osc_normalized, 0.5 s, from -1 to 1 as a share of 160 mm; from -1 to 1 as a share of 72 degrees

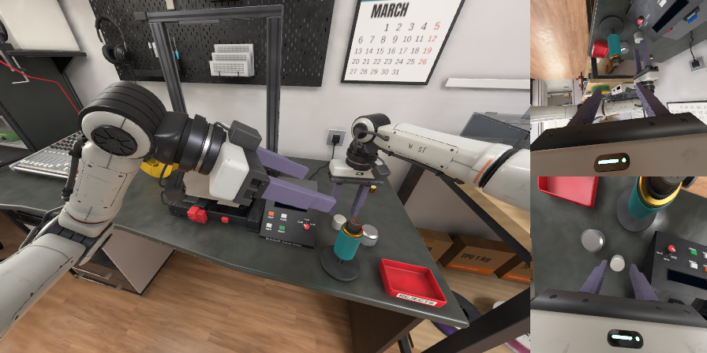R 599 -123 807, 0 0 -100, -11 99 0, 54. L 411 -1 1020, 40 -78 -48, 89 45 0, 80. Base. Camera 157 20 1200, 81 19 -55, 22 -97 0

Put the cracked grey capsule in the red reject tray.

[-0.361, 0.028, 0.614, 0.000, 0.000, 0.000, 0.16, 0.000, 0.000, 0.000, 0.000, 0.000, 0.000, -0.26, 0.000, 0.000, 0.000]
